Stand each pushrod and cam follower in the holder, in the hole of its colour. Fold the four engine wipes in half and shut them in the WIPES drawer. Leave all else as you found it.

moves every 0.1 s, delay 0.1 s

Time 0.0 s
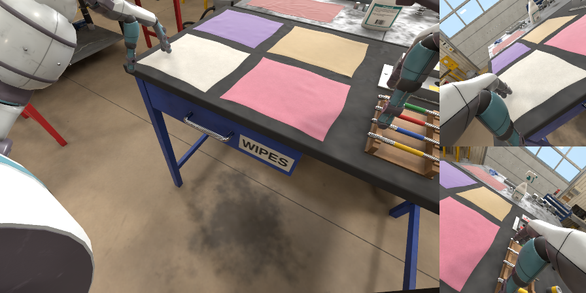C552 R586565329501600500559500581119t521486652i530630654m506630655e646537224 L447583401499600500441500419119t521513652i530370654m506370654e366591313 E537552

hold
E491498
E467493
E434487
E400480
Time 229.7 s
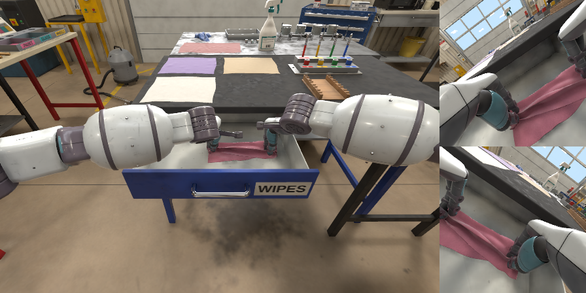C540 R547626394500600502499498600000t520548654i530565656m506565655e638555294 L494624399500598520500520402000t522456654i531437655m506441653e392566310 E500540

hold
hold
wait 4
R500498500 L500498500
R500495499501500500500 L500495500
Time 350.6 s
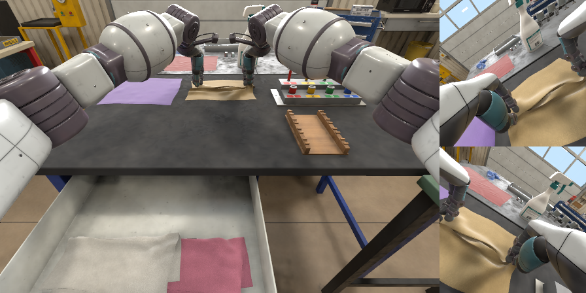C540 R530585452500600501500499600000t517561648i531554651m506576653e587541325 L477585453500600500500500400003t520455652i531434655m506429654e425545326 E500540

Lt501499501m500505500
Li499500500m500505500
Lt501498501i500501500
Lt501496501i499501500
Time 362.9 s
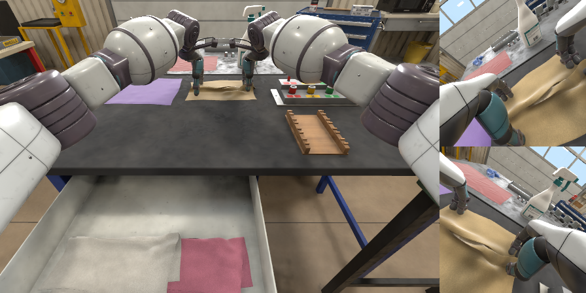C540 R530589455500600501500499600020t521538653i530578654m506578655e583543326 L477590453500600496500496400096t521497653i530381654m507381653e428547326 E500540

L500502500i500500501
hold
Lm499499501
Lm499502501
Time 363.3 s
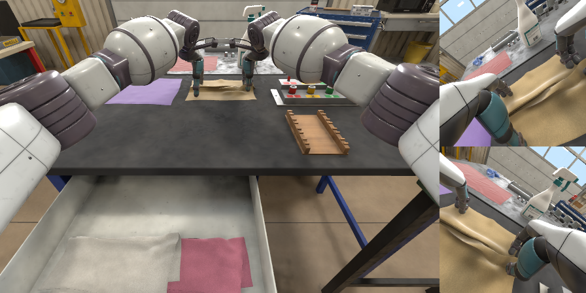C540 R530589455500600501500499600020t521538653i530578654m506578655e583543326 L477590453500600496500496400112t521505653i529378655m506368653e427547326 E500540

Li500501500m499504501
Lm500506501
Lm500508501
Lm500509502
Lm500510502
Lm500510501
Lm499510501
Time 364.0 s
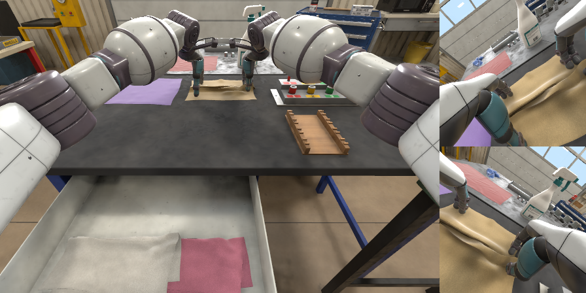C540 R530589455500600501500499600020t521538653i530578654m506578655e583543326 L477590453500600497500497400108t521505653i530379655m506375654e427547326 E500540

hold
L499501500m499507501
hold
Lm500505500
L500502499
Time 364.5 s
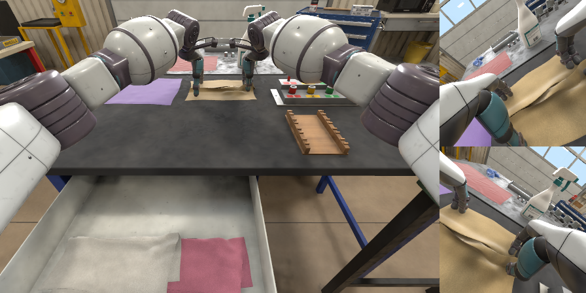C540 R530589455500600501500499600020t521538653i530578654m506578655e583543326 L477590453500600496500496400105t521505653i530379655m505381655e427547326 E500540

Lm500503500
Lm500502500
L500500500500500500500t500496500i500503500m500504500
L500500500499500500500t500493500i500507500m500507500
Lt500490500i500510500m500509500
L500499499t500490500i500511500m500511500
L500498499t500489500i500511500m500512500
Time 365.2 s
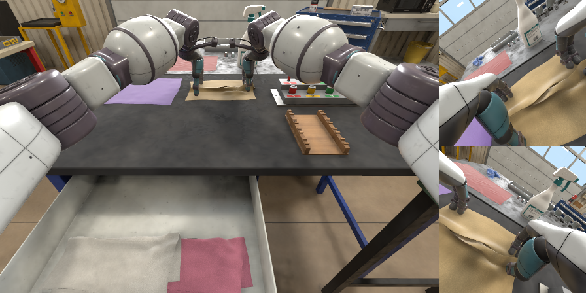C540 R530589455500600501500499600020t521538653i530578654m506578655e583543326 L477590453500600496500496400093t521499653i529386655m505386655e428547326 E500540

L500497500t500489500i500511500m500512500
Lt500490500i500511500m500511500
L500498500t500490500i500511500m500511500
L500497500501500500500t500490500i500511500m500511500
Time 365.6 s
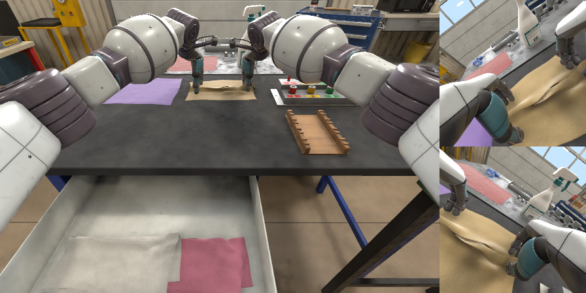C540 R530589455500600501500499600020t521538653i530578654m506578655e583543326 L477589453500600496500496400066t521486653i529399655m505401655e428546326 E500540

L500497500t500491500i500511500m500511500
L500497500t500491500i500511500m500511500
Lt500490500i500505500m500505500
L500498500t500490500i500505500m500504500
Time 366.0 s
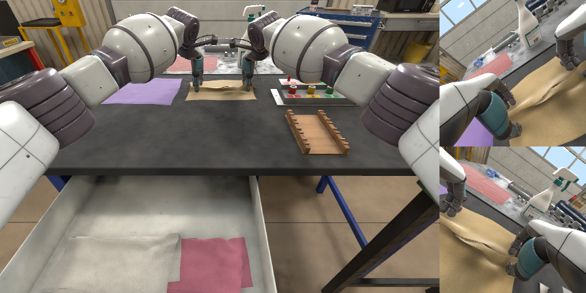C540 R530589455500600501500499600020t521538653i530578654m506578655e583543326 L477588453500600496500496400041t521475653i529413655m505414655e427546326 E500540

L500498500t500498499i500504499m500502499
L500497500501500500500t501491498i500511498m500506499
L500497500t500499500i501502500m500501500
L500498500t500496500i500501500m500501500
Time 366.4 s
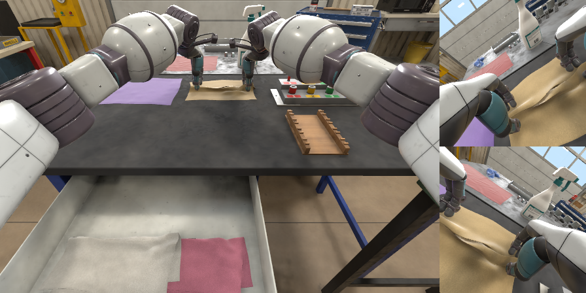C540 R530589455500600501500499600020t521538653i530578654m506578655e583543326 L477587453500600497500497400028t521467653i529420654m506419654e427546326 E500540

L500498500t501490498i500504499m500502499
L500498500501500500500t500500501i500498500m500499500
L500497500i500497501
L499498499
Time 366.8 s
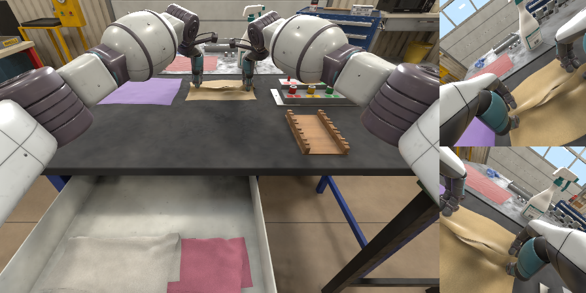C540 R530589455500600501500499600020t521538653i530578654m506578655e583543326 L477586453500600498500498400016t522459652i530424653m506421653e426546326 E500540

L500498499501500500500
L500498500
hold
hold
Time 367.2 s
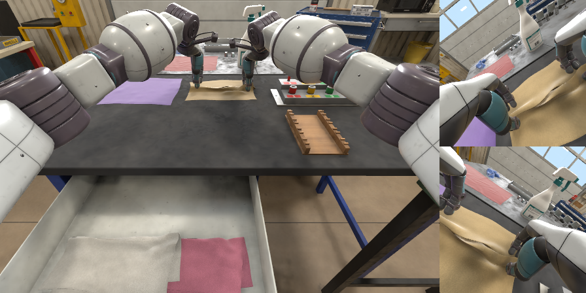C540 R530589455500600501500499600020t521538653i530578654m506578655e583543326 L477585453500600499500499400025t522464654i530419655m505419654e425546326 E500540

hold
hold
L500502500
L500504500501500500500
L500506500
